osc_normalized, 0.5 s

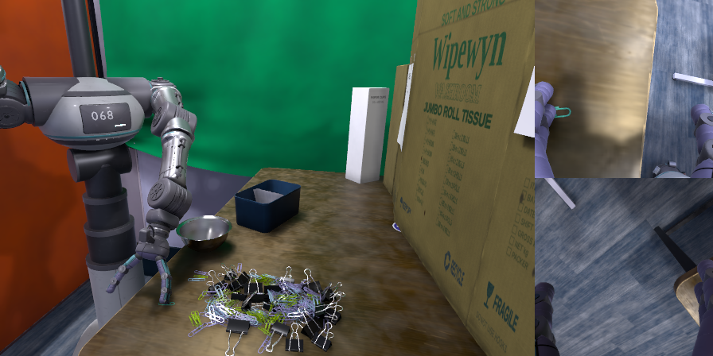R 357 -319 229, 0 0 -100, 0 100 0, 83, tips 0 -50 96, 8 49 97, -8 49 97. L 468 -96 19, 38 -59 -72, -78 -62 10, 83, tips 0 48 96, 8 -47 97, -8 -47 97. Camera 948 -249 361, -70 65 -30, 68 73 1

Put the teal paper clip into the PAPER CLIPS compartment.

[0.000, 0.000, 0.000, 0.000, 0.000, 0.000, -1.00, 0.000, 0.000, 0.000, 0.000, 0.000, 0.000, 0.000, 0.000, 0.000, -0.183, 0.102, -0.009, 0.171, 0.106, -0.003, -1.00, 0.000, 0.000, 0.000, 0.000, 0.000, 0.000, 0.000, 0.006, 0.002]
